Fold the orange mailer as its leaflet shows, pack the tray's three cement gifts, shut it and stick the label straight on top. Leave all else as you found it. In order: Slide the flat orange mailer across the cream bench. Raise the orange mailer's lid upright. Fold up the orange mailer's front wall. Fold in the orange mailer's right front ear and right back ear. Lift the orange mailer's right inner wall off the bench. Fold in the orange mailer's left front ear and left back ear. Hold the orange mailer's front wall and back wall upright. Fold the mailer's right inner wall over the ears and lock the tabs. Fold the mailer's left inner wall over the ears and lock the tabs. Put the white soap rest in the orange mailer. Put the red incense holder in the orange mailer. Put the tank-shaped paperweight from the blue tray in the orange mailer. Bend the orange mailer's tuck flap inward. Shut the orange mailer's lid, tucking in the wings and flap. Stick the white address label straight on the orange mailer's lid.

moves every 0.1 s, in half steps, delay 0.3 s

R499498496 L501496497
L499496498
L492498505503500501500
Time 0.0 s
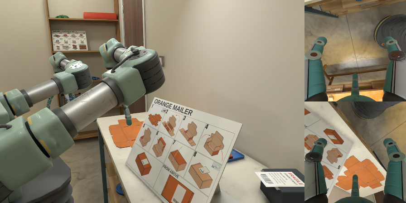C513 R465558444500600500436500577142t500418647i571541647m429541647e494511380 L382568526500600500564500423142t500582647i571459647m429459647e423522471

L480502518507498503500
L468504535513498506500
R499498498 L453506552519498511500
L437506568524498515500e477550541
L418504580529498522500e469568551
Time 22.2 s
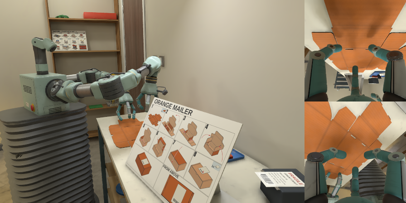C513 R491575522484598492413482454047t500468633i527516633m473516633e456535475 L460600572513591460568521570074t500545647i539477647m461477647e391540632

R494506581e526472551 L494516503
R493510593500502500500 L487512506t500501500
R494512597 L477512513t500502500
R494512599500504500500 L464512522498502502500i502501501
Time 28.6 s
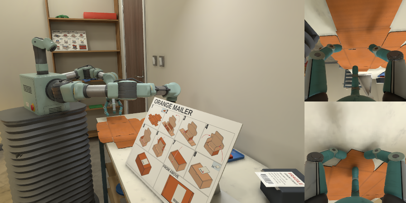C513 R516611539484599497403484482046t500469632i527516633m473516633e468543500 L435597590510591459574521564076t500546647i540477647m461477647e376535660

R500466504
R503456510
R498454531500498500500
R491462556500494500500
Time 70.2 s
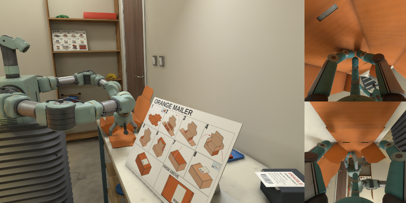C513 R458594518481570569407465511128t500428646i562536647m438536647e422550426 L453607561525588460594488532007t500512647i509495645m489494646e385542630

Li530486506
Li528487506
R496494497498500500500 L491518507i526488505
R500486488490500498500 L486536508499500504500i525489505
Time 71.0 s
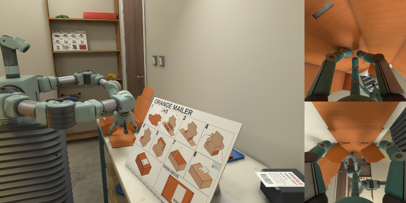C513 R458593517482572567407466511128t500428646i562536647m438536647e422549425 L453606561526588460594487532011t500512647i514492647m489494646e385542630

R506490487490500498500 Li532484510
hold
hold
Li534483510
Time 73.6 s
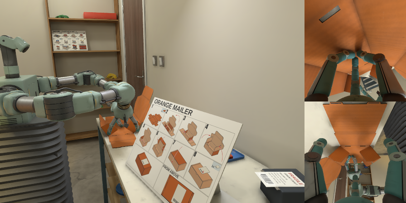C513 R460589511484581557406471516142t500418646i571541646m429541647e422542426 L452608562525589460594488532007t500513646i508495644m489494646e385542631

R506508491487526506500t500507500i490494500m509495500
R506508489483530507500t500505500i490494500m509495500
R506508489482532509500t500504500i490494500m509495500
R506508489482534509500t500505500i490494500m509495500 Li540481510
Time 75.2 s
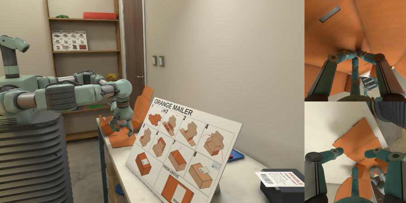C513 R464595503498595531441473576054t500462641i528516634m471517635e423536429 L452608562525588460594488532007t500513646i508496644m489494646e385543631

R506514491484528507500t500502497i499499500m502499500
R506516491487522506500t500509495i490494495m510494495
R505516493489518504500t500501498i500501500m499500500
R505518493491514505500t500499499
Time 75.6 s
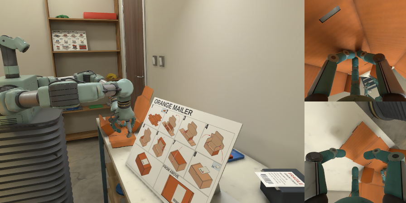C513 R465597500498598521458480589048t500465638i527515632m473515632e424534432 L452608562525588460594488532007t500513646i508496644m489494646e385542631

R503518494493512503500i506503503
R503520494
R503520496498504502500 Li539481510
R501522496
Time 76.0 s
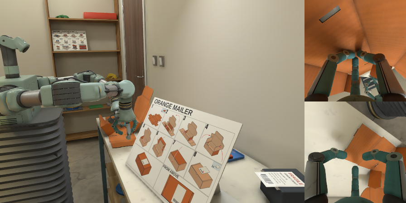C513 R466600499497599515469485594042t500469633i524514631m475514631e425534435 L452608562525588460594488532007t500513646i508496644m489494646e385542631

R501522496
R500522498
R502518498
R502512500
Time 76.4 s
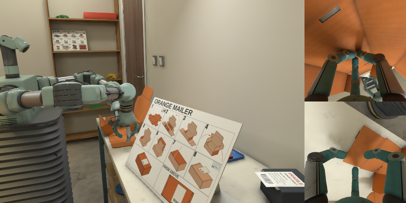C513 R467603498496599513473486595046t500469633i527515633m473515632e426535436 L452608562525588460594488532007t500513646i508496644m489494646e385542631

R500506500
hold
hold
hold
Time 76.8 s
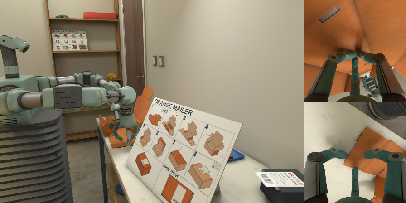C513 R467607497496599513473486595046t500469633i527515633m473515632e426537435 L452608562525588460594488532007t500513646i508496644m489494646e385542631

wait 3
R502498502
hold
hold
R500498500
hold
hold
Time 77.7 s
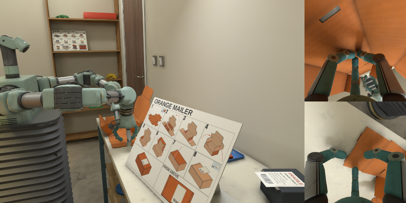C513 R467607497496599513473486595046t500469633i527515633m473515632e426537435 L452608562525588460594488532007t500513646i508496644m489494646e385542631

R499512506496500497500
R496524510494500497500
R496528511e507502517
R498520510e506504513
R499512508
R498508510
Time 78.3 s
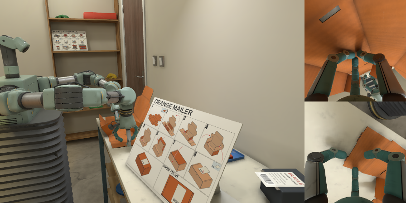C513 R467608498497599512473488595046t500469633i527515633m473515632e426538436 L452608562525588460594488532007t500513646i508496644m489494646e385542631

R496506510
R496504511 Li539482510
R496504511
R496504511
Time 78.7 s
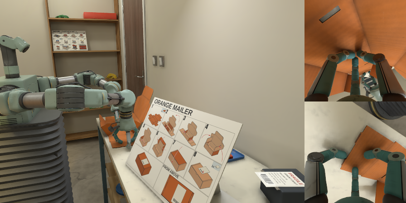C513 R466611499498599511473489596046t500469633i527515633m473515632e427538438 L452608562525588460594488532007t500513646i508495644m489494646e385542631

R499500508511500504500
R499498504521500508500
R500496500529500509500
R500494500531500509500t500502500
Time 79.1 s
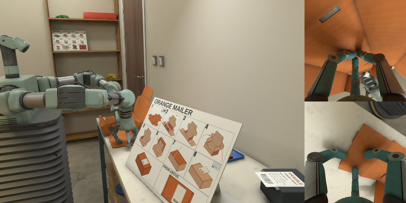C513 R466611501498599510473489596047t500468632i527515633m473515632e427538439 L452608562525588460594488532007t500513646i508496644m489494646e385543631

R500492500533500510500 Li539481510
R500488500535500510500t500503500
R500484500533500510500
R500482500529500509500
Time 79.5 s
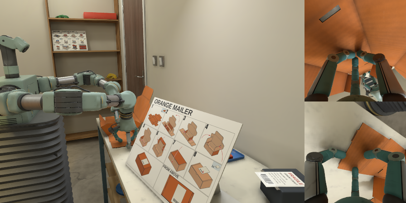C513 R466610501494597523474476594047t500467633i527515633m473515632e426541434 L452608562525588460594488532007t500513646i508496644m489494646e385543631

R498476502529500509500t500504499
R497468504529500507500t500505499
R497462506531500507500
R496460510531498507500t500506498
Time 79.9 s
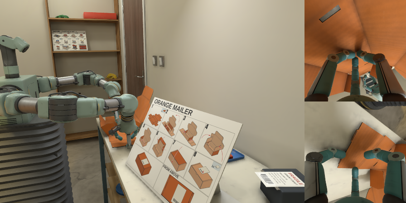C513 R466608501489591540476459588048t500467633i527515633m473515632e423545428 L452608562525589460594488532007t500513646i508496644m489494646e385543631

R496462511527498509500
R496464511523500508500 Li538481510
R495468515517500505500
R494470521511500504500
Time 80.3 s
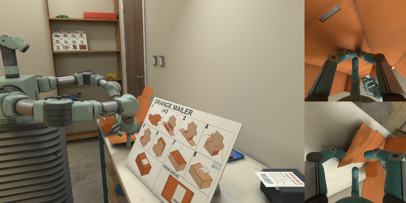C513 R466602501486583554478444580047t500467633i527515633m473515632e421548424 L452608562524589461594488532007t500513646i508496644m489494646e385542631

R491474527
R491474531
R491478531t500501501
R491484527t500500502 Li538481510
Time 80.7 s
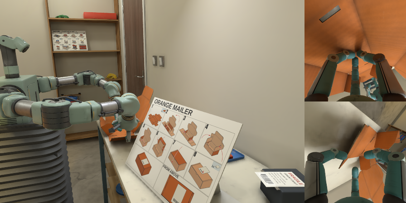C513 R466596502483576562479436574045t500471631i527515633m473515632e420548423 L452608562525589461594488532007t500513646i508496644m489494646e385542631

R495490517t500498502
Rt500497501
R501504496494500499500
R504514487487500496500
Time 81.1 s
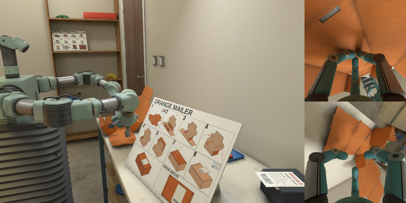C513 R464593507482576563480435573044t500472632i527515633m473515632e421547424 L452608562525588460594488532007t500513646i507495644m489494646e385543631

R508528477477500494500
R509538473471500491500
R509546473465500490500
R506548477463500490500
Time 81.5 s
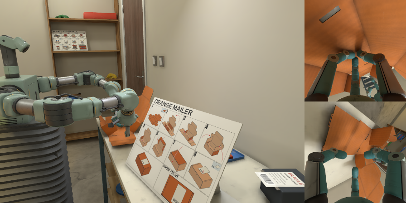C513 R464593507483577561479437575046t500469633i527515633m473515632e421547425 L452608562525588460594488532007t500513646i507495644m489494646e385543631

R505548481461500489500
R505548485463500490500
R504542490467500490500
R501532496475500494500
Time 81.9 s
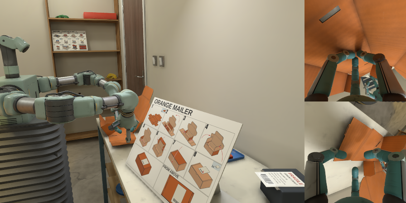C513 R466600502488588546476452585046t500469633i527515633m473515632e422544426 L452608562525588460594488532007t500513646i507496644m489494646e385542631

R500520498485500495500
hold
Li539482510
hold
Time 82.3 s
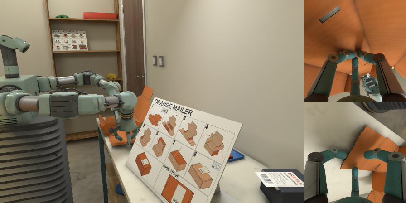C513 R466608499493596528474471592046t500469633i527515633m473515632e424543431 L452608562525588460594488532007t500513646i507495644m489494646e385542631

hold
R499504504488500498500
R499510508476498496500
R498512512472498495500
R498510514479500494500
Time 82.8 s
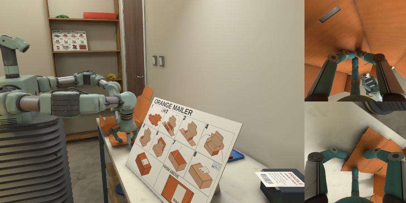C513 R466609499494597525474474593046t500469633i527515633m473515632e425542431 L452608562525588460594488532007t500513646i508496644m489494646e385542631

R498506512490500498500i500501500
R496502510502500500500
R497498506517500505500t500499500
R499494504529500509500
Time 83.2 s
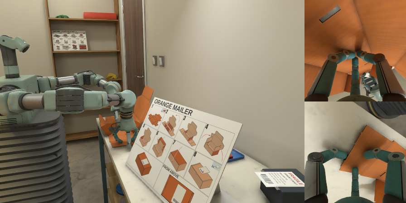C513 R466611500496599513473487595046t500469633i527515633m473515632e427540437 L452608562525588460594488532007t500513646i508496644m489494646e385542631

R500492500536500512500
R500490500540500513500t500501500
R500488500543500511500
R500488502543500511500t500502500 Li538481510
